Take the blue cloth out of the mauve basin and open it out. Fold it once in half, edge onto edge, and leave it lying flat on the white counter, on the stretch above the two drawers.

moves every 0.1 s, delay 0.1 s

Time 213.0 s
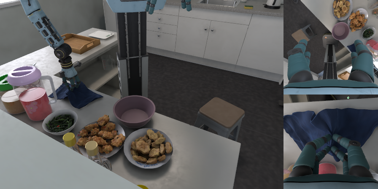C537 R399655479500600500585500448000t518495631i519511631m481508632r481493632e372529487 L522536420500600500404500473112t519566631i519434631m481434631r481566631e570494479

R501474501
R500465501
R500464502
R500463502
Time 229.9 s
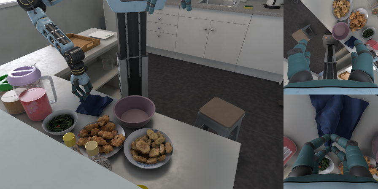C537 R425646446500600500599500487000t518492631i519507631m481508632r481493632e377544484 L522536420500600500404500473112t519566631i519434631m481434631r481566631e570494479

hold
hold
R501499501499500500500
hold
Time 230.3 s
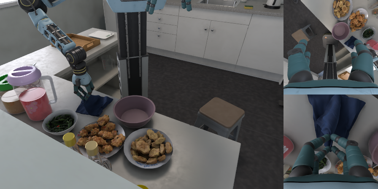C537 R427645445500600500599500489000t518492631i519507631m481508632r481493632e378546483 L522536420500600500404500473112t519566631i519434631m481434631r481566631e570494479

hold
hold
hold
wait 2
R508503499500501498500
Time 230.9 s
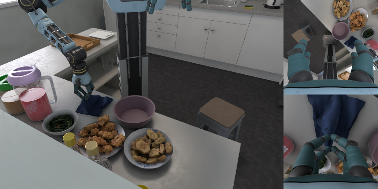C537 R427645445500600500599500489000t518492631i519507631m481508632r481493632e378546483 L522536420500600500404500473112t519566631i519434631m481434631r481566631e570494479

R516506496500503497500
R522509494499504496500
R523509494499504495500
R522511495499503495500
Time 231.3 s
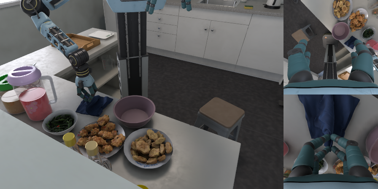C537 R433648443504600500599496486000t518492631i519507631m481508632r481493632e380550483 L522536420500600500404500473112t519566631i519434631m481434631r481566631e570494479

R521513496499502494500
R520515497498502494500
R518516497498502494500
R518517497498502494500
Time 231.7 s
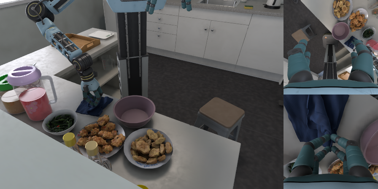C537 R440653441511599498598489483000t518492631i519507632m481508632r481493632e383556482 L522536420500600500404500473112t519566631i519434631m481434631r481566631e570494479

R517516497499502494500
R512511498
R506505500
R502501501
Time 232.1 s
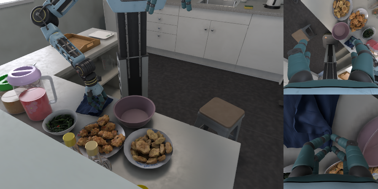C537 R445658440517599497597483481000t518492631i519507632m481508632r481493632e387561483 L522536420500600500404500473112t519566631i519434631m481434631r481566631e570494479

hold
hold
Rt500525485i500463473m500462472r500536473
R501498501t500513492i500478486m500477485r500521486
Rt500494499i500503497m500501497r500497497
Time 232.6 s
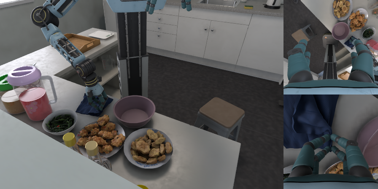C537 R445658440517599497597483481000t518492631i519507632m481508632r481493632e387562483 L522536420500600500404500473112t519566631i519434631m481434631r481566631e570494479

R500497501t500485500i500516499m500514499r500484499
R500497501t500483501i500518500m500517500r500482500
R500496502t500487501m500516501
R499492502t500496501i500507501m500507501r500493501
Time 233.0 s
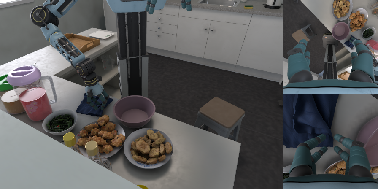C537 R445657440517599497597483481025t518478631i519519631m481519631r481480631e387561483 L522536420500600500404500473112t519566631i519434631m481434631r481566631e570494479

R498487503m500502500
R495480505t500501500
R491476508500500502500m500499500r500501500
R484478513501500505500
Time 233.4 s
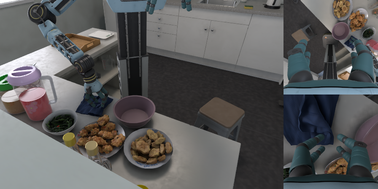C537 R444652440517599497597483481031t518477631i519523631m481524631r481476631e385558483 L522536420500600500404500473112t519566631i519434631m481434631r481566631e570494479

R478483518502500508500
R472492522502500510500
R468499525502500511500
R467508526502500509500
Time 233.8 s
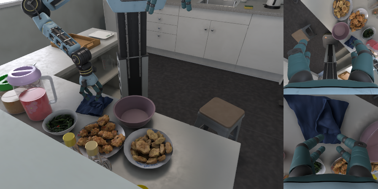C537 R436647447507600498598492480031t518477631i519523631m481523631r481477631e380551484 L522536420500600500404500473112t519566631i519434631m481434631r481566631e570494479

R467514526502500506500
R469519525501500503500
R471520523
R480514516
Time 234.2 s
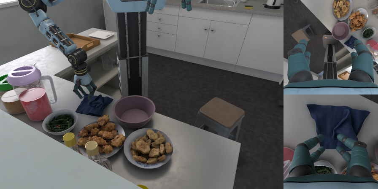C537 R424653455501600500598499480031t518477631i519523631m481523631r481477631e377546486 L522536420500600500404500473112t519566631i519434631m481434631r481566631e570494479

hold
hold
hold
hold
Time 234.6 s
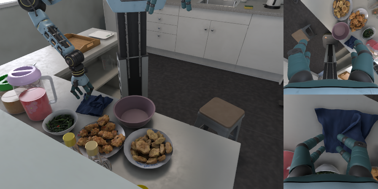C537 R420655458500600500598500480031t518477631i519523631m481523631r481477631e376544487 L522536420500600500404500473112t519566631i519434631m481434631r481566631e570494479

R501509501i500499500m500498500r500501500
R501518502500499500500t500504499i500493498m500493498r500507498
R501523502t500501500i500499500m500499500r500501500
R501521501
